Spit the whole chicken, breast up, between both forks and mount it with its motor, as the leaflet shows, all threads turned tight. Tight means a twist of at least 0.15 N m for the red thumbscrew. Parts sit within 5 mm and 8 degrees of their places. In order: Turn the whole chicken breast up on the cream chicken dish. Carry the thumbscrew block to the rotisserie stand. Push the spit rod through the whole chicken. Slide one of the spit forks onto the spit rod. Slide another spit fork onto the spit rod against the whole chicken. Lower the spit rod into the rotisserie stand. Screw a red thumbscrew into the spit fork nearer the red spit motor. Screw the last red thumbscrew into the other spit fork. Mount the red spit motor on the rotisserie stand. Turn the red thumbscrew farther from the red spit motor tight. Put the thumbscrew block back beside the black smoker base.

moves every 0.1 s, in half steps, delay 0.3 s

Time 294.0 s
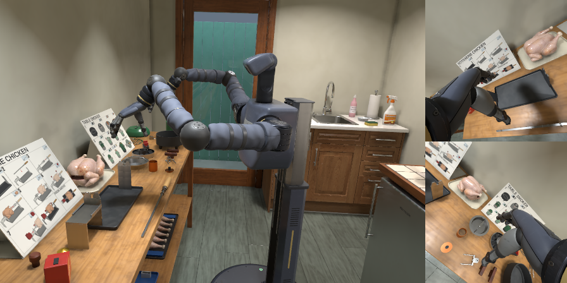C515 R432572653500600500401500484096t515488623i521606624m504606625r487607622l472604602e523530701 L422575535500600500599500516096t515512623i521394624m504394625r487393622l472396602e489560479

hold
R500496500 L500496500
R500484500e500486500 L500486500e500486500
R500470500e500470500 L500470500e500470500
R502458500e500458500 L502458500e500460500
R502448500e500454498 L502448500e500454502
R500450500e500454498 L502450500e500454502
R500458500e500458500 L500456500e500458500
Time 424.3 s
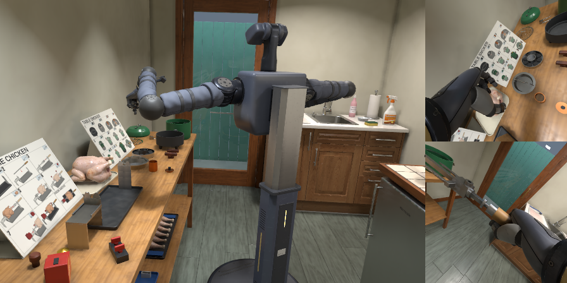C515 R600605741480595524472471592000t541577594i520540566m507538566r490534561l480533560e683536669 L409570621500600501577501436029t515484625i515422626m506457574r490460566l478461560e444548531

B536501525
B520500515
R511488487 L511494487 B507500500
B506500486
B514500473
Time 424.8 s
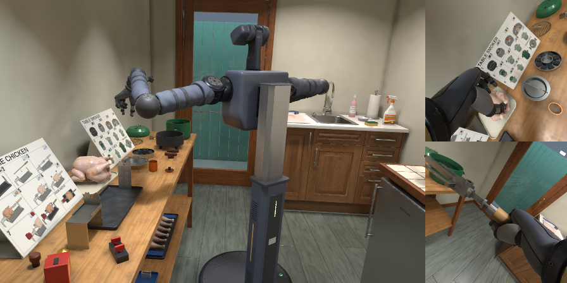C515 R570606765478596520462473588000t541577594i520540566m507538566r490534561l480533560e662536701 L394571624501600500583499445029t515484625i515422626m506457574r490460566l478461560e441548536

R499502506 L497502510 B523499461
B530499449
R497504508 L493504513 B536498441
R504500500498502504500 B540498434
R508496495 L506496497 B542497429
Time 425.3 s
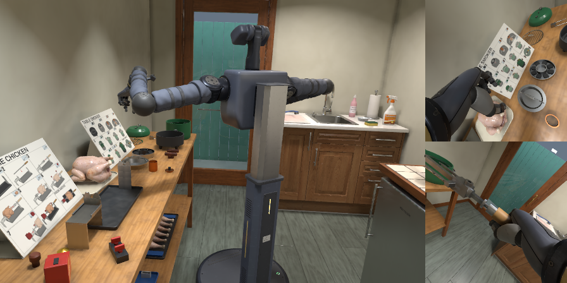C515 R582605767480595523470471591000t541577594i520540566m507538566r490534561l480533560e664536700 L393570644500600501578500438029t515484625i515422626m506457574r490460566l478461560e432548550

B544497426
B544497426
B543497428
B541497432
B538498439
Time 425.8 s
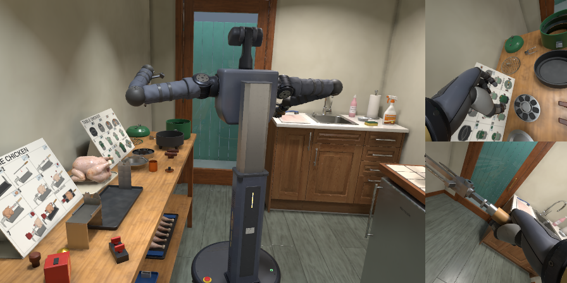C515 R613605776486595528496472596000t541577594i520540566m507538566r490534561l480533560e674536689 L398571706500600500559500419029t515484625i515422626m506457574r490460566l478461560e411547604

L503496494 B533498447
R500496496 B526498456
B519499468
R496494496 L497498492 B512499483
R496494496 L495498490 B504499493
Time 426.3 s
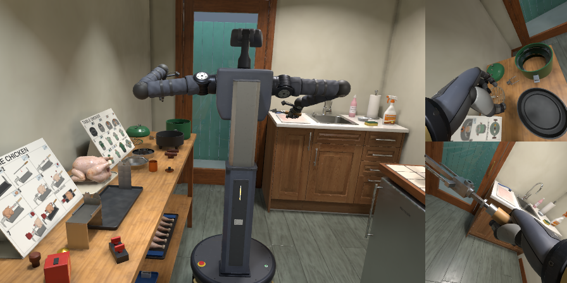C515 R642605777493595530519472594000t541577594i520540566m507538566r490534561l480533560e680536677 L417571761500600500538500407029t515484625i515422626m506457574r490460566l478461560e405547659

R496494496
hold
hold
hold
hold
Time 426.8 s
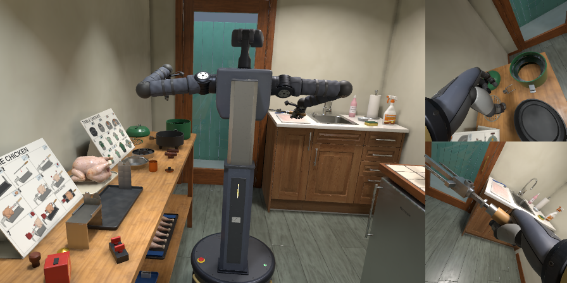C515 R647605776495595530523472593000t541577594i520540566m507538566r490534561l480533560e682536674 L421571769500600500534500406029t515484625i515422626m506457574r490460566l478461560e405547673

hold
hold
L494502501 B500500500
L474514517
L451530535
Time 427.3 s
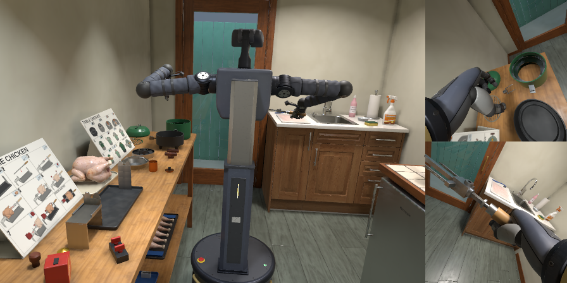C515 R647605776495595530523472593000t541577594i520540566m507538566r490534561l480533560e682536673 L421571770500600500534500406029t515484625i515422626m506457574r490460566l478461560e405547673

L433540549
L421544554500498500500
L419546555
L421548554
L425556552
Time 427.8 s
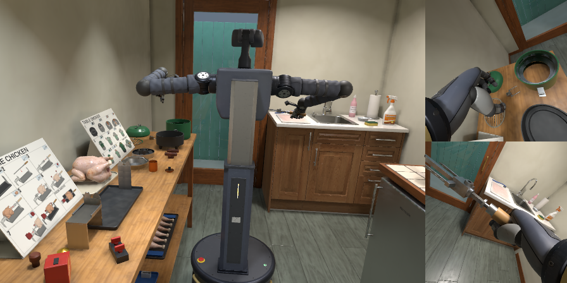C515 R647605776495595530523472593000t541577594i520540566m507538566r490534561l480533560e682536673 L410577778500600500534499406029t515484625i515422626m506457574r490460566l478461560e405545676

L434568547502498502500
L453584533
L474598517
L488606505
L498608500
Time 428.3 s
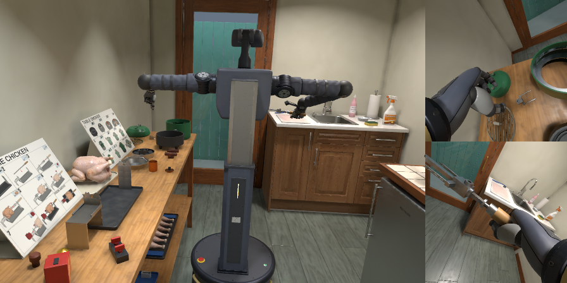C515 R647605776495595530523472593000t541577594i520540566m507538566r490534561l480533560e682536673 L391594793500600499535499406029t515484625i515422626m506457574r490460566l478461560e404538689

L500608498
L500604500
L500590500e510520543
Re500500496 L500572500e509526531
L500540498
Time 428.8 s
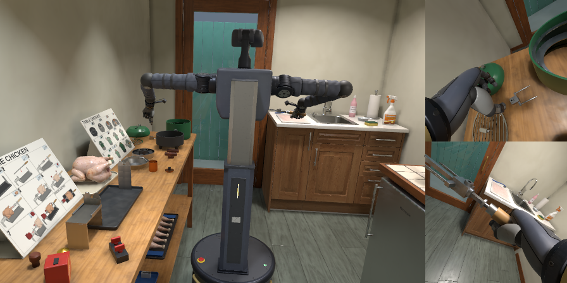C515 R647605776495595530523472593000t541577594i520540566m507538566r490534561l480533560e682536673 L388623794500600500535500406029t515484625i515422626m506457574r490460566l478461560e406537700

L500514498
hold
hold
hold
hold
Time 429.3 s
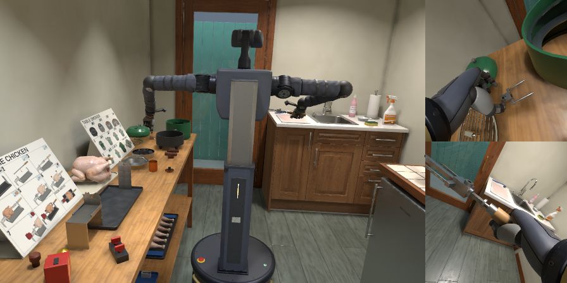C515 R647605776495595530523472593000t541577594i520540566m507538566r490534561l480533560e682537673 L388636794500600500535500406029t515484625i515422626m506457574r490460566l478461560e408541707

L498526496
L497552494500502500500
L497558494
L496548496
L498528496e505522510
L498510498
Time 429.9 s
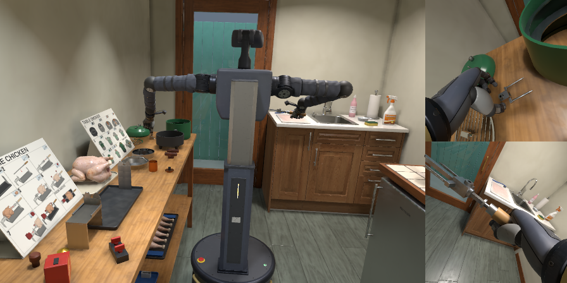C515 R647605776495595530523472593000t541577594i520540566m507538566r490534561l480533560e682537673 L388641794500600500534500406029t515484625i515422626m506457574r490460566l478461560e409543710

hold
hold
hold
hold
Lt500495500i500504500
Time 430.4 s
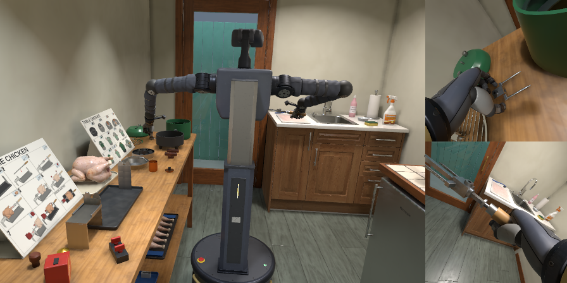C515 R647605776495595530523472593000t541577594i520540566m507538566r490534561l480533560e682536673 L387648793500600500534500406029t515484625i515422626m506457574r490460566l478461560e411547713

Li500505500
Lt500495500i500505500
Lt500495500i500505500
Li500505500
Lt499496500i499505500
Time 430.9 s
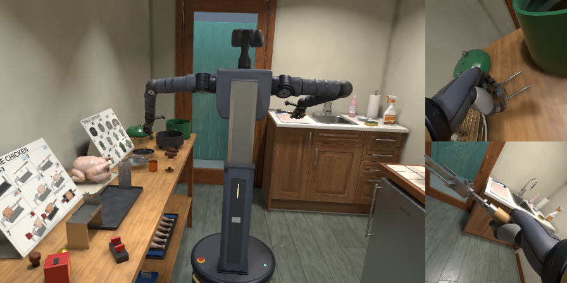C515 R647605776495595530523472593000t541577594i520540566m507538566r490534561l480533560e682536673 L388648793500600500534500406025t515481625i515426626m506457574r490460566l478461560e411547713

Lt499495500i499506500
Lt500495500i500506500
Lt500495500i501506500
Lt500495500i501506500
Lt500499500i500502500
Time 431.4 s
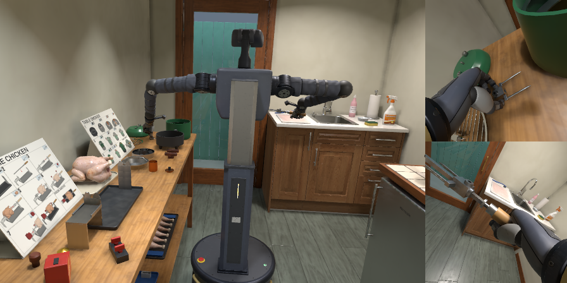C515 R647605776495595530523472593000t541577594i520540566m507538566r490534561l480533560e682536673 L388648793500600500534500406015t515475625i515433626m506457574r490460566l478461560e411547713

Lt501485495i502516494m500500499r500500499l501500499
Lt503471488i505529487m500500497r500500497l501500497
Lt505460480i508537479
Lt505461481m500500497r500500497l501500497
Li507537479m500500497r500500497l501500497
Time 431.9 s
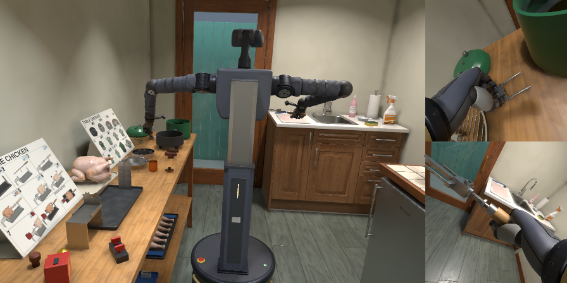C515 R647605776495595530523472593000t541577594i520540566m507538566r490534561l480533560e682536673 L388648793500600500534500406008t515471625i515438626m506457574r490460566l479461559e411547713

Li508537479m500500497r500500497
Lm500500497r500500497l500500498
Lm500500497r500500497l500500498
L500494500
L500466500m500500497r500499498l500499498
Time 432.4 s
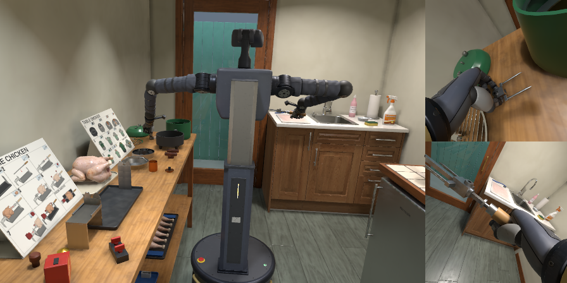C515 R647605776495595530523472593000t541577594i520540566m507538566r490534561l480533560e682536673 L388648793500600500534500406006t515469624i516439625m507456569r490460561l479461555e411547713

L500434498
L500408498
L502396498m500499498r499499499l500499499
L502392498
L502394500500502500500
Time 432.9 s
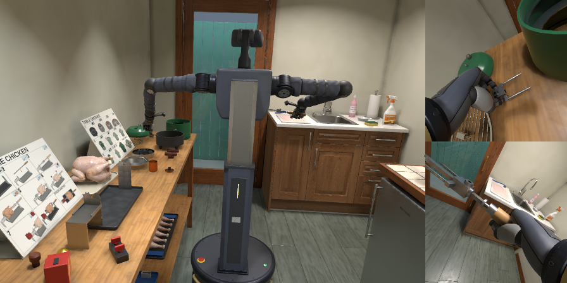C515 R647605776495595530523472593000t541577594i520540566m507538566r490534561l480533560e682536673 L387641794500600500534500406006t515469624i515439625m507456565r491460557l479460552e409544709

L514400501500506498500r500498499l500499500
L534408501500512498500
L564432499500520500500
L588456499498526500500
L600474500500530498500
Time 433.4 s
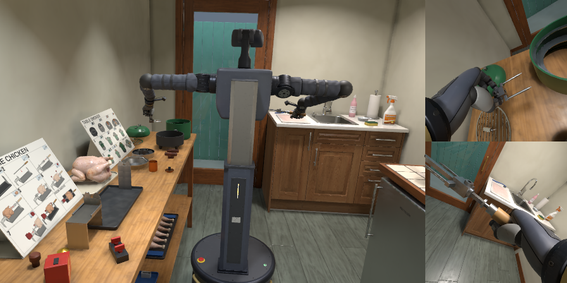C515 R647605776495595530523472593000t541577594i520540566m507538566r490534561l480533560e682536673 L389613793500600500532500405007t515469624i515439625m507455563r490458556l478459551e405538695

L603482502500532498500
L602488500500534500500
L602486500500534500500
L602486500500532498500
L605484501500532498500
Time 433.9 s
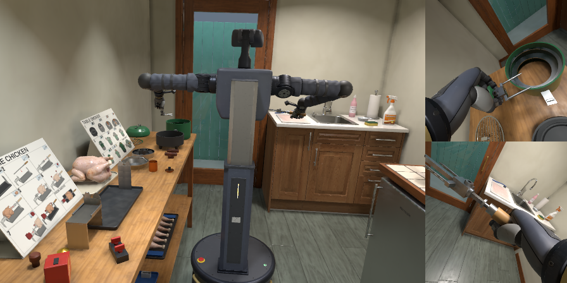C515 R647605776495595530523472593000t541577594i520540566m507538566r490534561l480533560e682536673 L412601793500600500508500400007t515469624i515439625m507455563r490457556l478458551e404537691

L604486499500532498500
L604486499500532498500
Re500500498 L604486499500532500500e506492542
L600486500500532500500
L593484501500530500500
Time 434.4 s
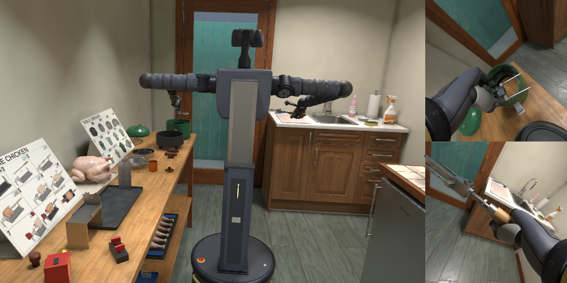C515 R647605776495595530523472593000t541577594i520540566m507538566r490534561l480533560e682536673 L441597792500600500477500403007t515469624i515439625m507455563r490457556l478458551e405537695

L584490497498526498500
L566490499500522498500
L548492499500516498500
L526494499500508498500
L510496499
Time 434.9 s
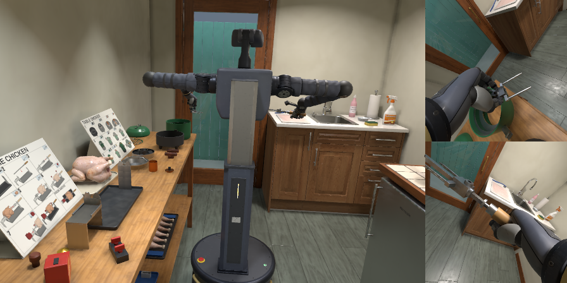C515 R647605776495595530523472593000t541577594i520540566m507538566r490534561l480533560e682536673 L467594792500600500451500413007t515469624i515439625m507455563r490457556l478458551e408535707

hold
hold
hold
B498500501
B492500502
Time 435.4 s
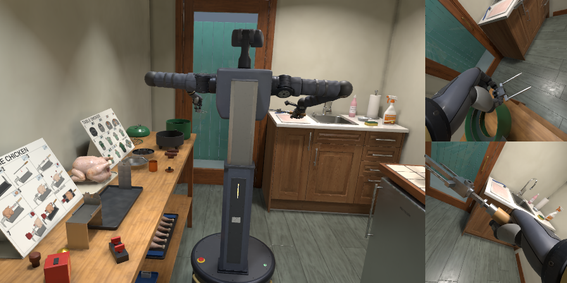C515 R647605776495595530523472593000t541577594i520540566m507538566r490534561l480533560e682536673 L474593792500600499444500417007t515469624i515439625m507455563r490457556l478458551e409535711

B484500504
B475500507
B466500509
B459500511
B452499513
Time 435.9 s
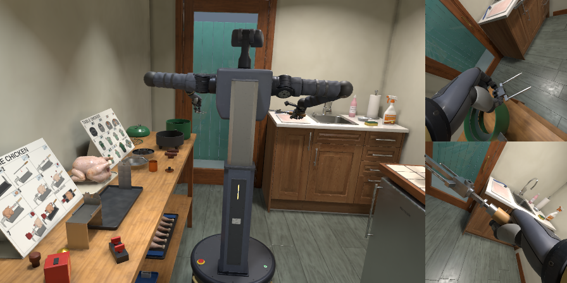C515 R646606773494595530522472593000t541577594i520540566m507538566r490534561l480533560e681536671 L473593787501600499445500417007t515469624i515439625m507455563r490457556l478458551e409535707

B446499515
B441499515
B438499516
B434499518
B431499518
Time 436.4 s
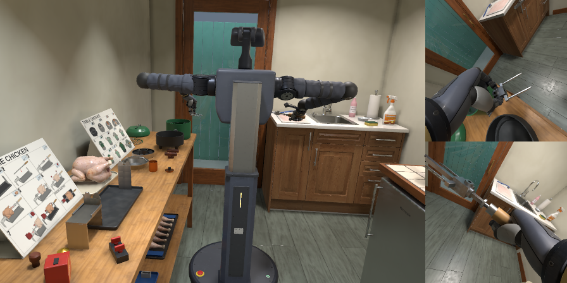C515 R639605752493595529518472594000t541577594i520540566m507538566r490534561l480533560e680536654 L466593758501600499449500414007t515469624i515439625m507455563r490457556l478458551e406535677

B430499518
L500498498 B431499519
B432499519
B434499518
B438499517
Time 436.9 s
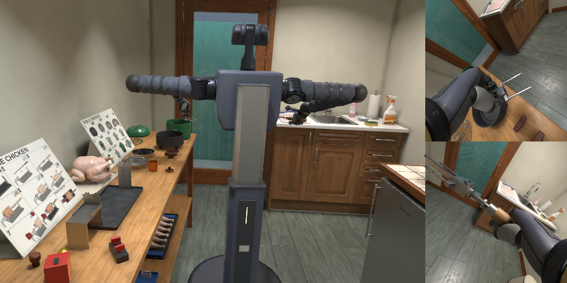C515 R631605721491595529511472595000t541577594i520540566m507538566r490534561l480533560e679536626 L458593715501600500455500411007t515469624i515439625m507455563r490457556l478458551e404535631

B442499516
B447499514
B453499512
B461499510
B468500508
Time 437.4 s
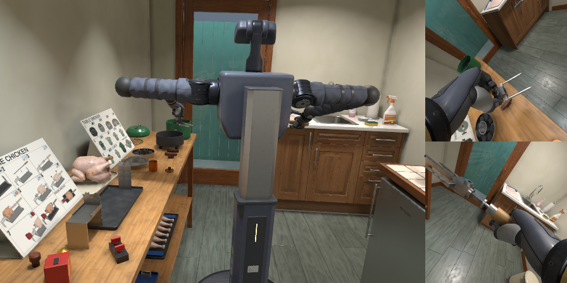C515 R626605692489595529505472596000t541577594i520540566m507538566r490534561l480533560e680536600 L454593674501600500461500408007t515469624i515439625m507455563r490457556l478458551e405535587

B476500505
B484500504
B493500504
B499500506
B501500513
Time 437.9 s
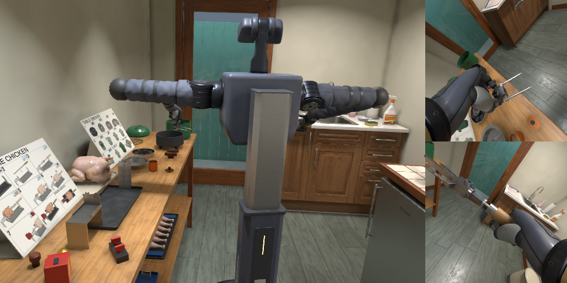C515 R625605676488595528502472596000t541577594i520540566m507538566r490534561l480533560e682536585 L453593653501600500464500407007t515469624i515439625m507455563r490457556l478458551e407535561

Lt506462481 B501500524
R498496498 L498498496 B501500534
B501500543
B501500551
R496496500 L498500498 B501500559
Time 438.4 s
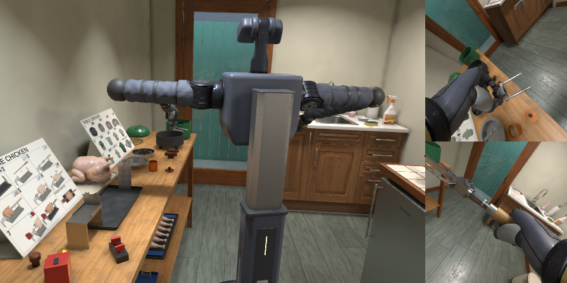C515 R618606680487595527497472596000t541577594i520540566m507538566r490534561l480533560e680536589 L447593648501600499469500405007t515469624i515439625m507455563r490457556l478458551e407535554

B501500565
B501500570
B502500574
R500496496 L500498496 B502500577
B502500579
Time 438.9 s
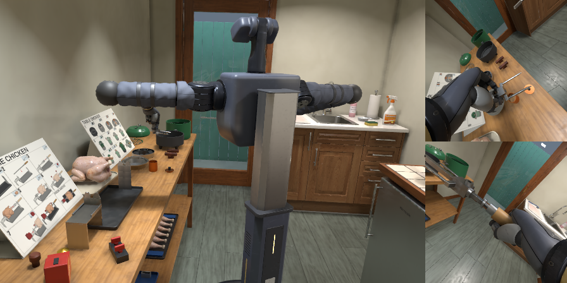C515 R586605692481595524476472593000t541577594i520540566m507538566r490534561l480533560e667537615 L426593624501600500490500400007t516469624i515439625m507455563r490457556l478458551e407535525

B501500579
B501500578
B502500575
B502500571
B501500565
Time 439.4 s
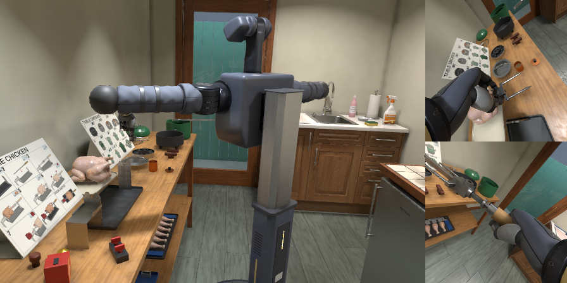C515 R539605697475595517450472582000t541577594i520540566m507538566r490534561l480533560e640537648 L407593585501600500520500402007t516469624i515439625m507455563r490457556l478458551e418535486

B501500559
B501500551
B501500542
L502498502 B501500533
R502498502 B501500524
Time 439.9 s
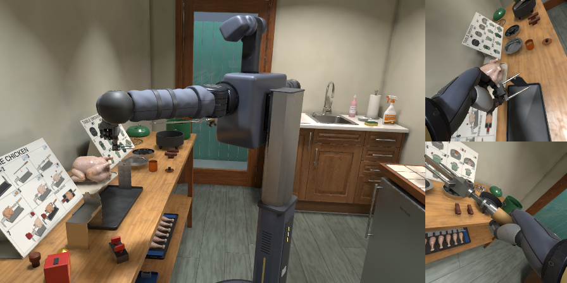C515 R500605691472595510431472567000t541577594i520540566m507538566r490534561l480533560e609537669 L400593549501600500544500410007t516469624i515439625m507455563r490457556l478458551e436535454

R504498502 B501500514
L500498502
L502498502
hold
R502496500
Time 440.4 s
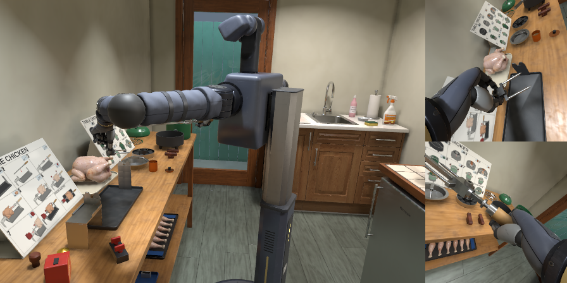C515 R486605686471595508425472560000t541577594i520540566m507538566r490534561l480533560e594537675 L400593535501600500552500415007t516469624i515439625m507455563r490457556l478458551e447535443

hold
hold
R499508468498508502500
R495520436500518500500
R491526412502524500500
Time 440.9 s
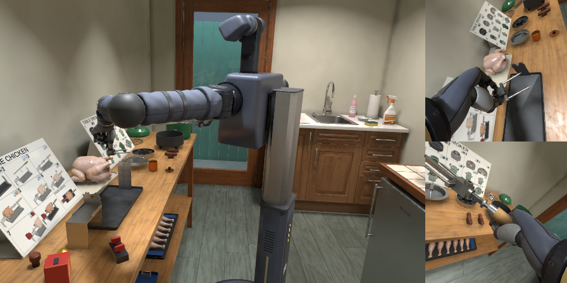C515 R486605686471595508425472560000t541577594i520540566m507538566r490534561l480533560e594536675 L400593535501600500552500415007t516469624i515439625m507455563r490457556l478458551e446535443

R490526405504528500500
R492528398504528500500
R492530400504528502500
R492532400504528502500
R494536402502528500500e387616459
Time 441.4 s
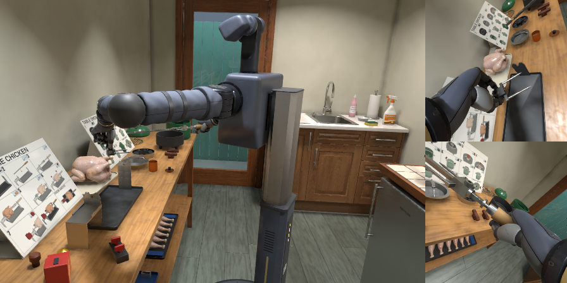C515 R484611667474595516437471572000t541577594i520540566m507538566r490534561l480533560e584548678 L400593535501600500552500415007t516469624i515439625m507455563r490457556l478458551e446535443

R499552416502526500500e406602447
R503570433502520500500e440586444
R512586461500512502500e481560456
R515592486e507534473
R508590497498500502500e508526479
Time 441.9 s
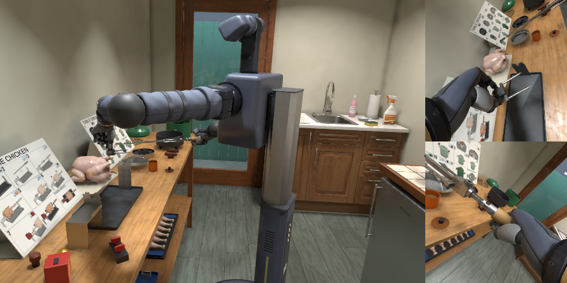C515 R483624643481595526457468584000t541577594i520540566m507538566r490534561l480533560e557578672 L400593535501600500552500415007t516469624i515439625m507455563r490457556l478458551e446535443

R496580496e498524478
R479556492
R471532491
R479514492498500504500
hold
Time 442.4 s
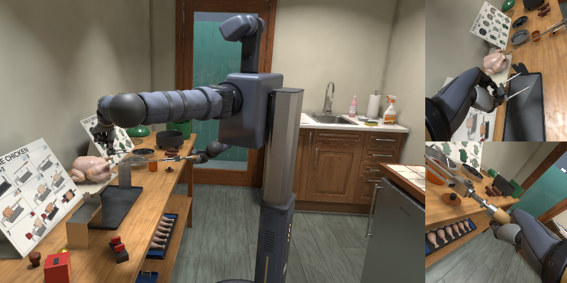C515 R484647639483595528459468586000t541577594i520540566m507538566r490534561l480533560e554590663 L400593536501600500552500415007t516469624i515439625m507455563r490457556l478458551e446535443

hold
hold
R500498500
hold
hold
